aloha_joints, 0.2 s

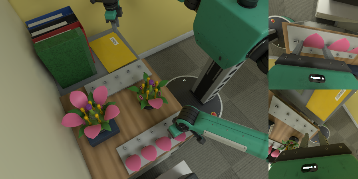R joints 106 63 -91 108 -74 102 86, 517 -340 1087, -8 4 -100, -63 -77 2, 34. L joints 104 51 -117 116 -90 71 -28, 514 251 893, 0 0 -100, 100 0 0, 68. Torso joints 607. Base. Camera 799 349 1716, -24 -43 -87, -87 50 -1
[1.808, 0.898, -2.045, 2.020, -1.564, 1.247, -0.489, 0.62, 1.853, 1.094, -1.581, 1.881, -1.287, 1.780, 1.508, 0.31, 0.607, 0.000, 0.000, 0.000]

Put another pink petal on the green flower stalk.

[1.846, 0.907, -2.018, 2.030, -1.521, 1.292, -0.496, 0.53, 1.854, 1.095, -1.581, 1.882, -1.286, 1.780, 1.508, 0.31, 0.607, 0.000, 0.000, 0.000]
